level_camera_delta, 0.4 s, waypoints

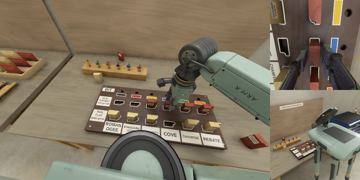R 165 393 238, 1 100 0, 13 0 99, 32. Base. Head 9 52. Camera 471, 0 78 62, 100 0 0

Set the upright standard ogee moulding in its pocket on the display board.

R489454516500501500508 B500500500
